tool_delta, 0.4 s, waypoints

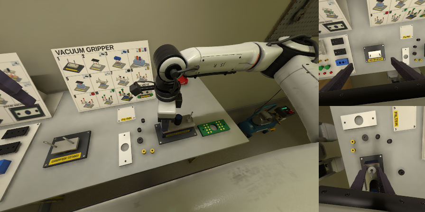R 22 380 215, 1 100 -1, 4 1 100, 35. L -401 202 164, 0 100 0, 97 0 24, 128. Base. Head -14 51. Camera 1285, 0 78 63, 100 0 0

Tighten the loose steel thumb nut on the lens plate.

R500500500499499395500 L500501500 E500499
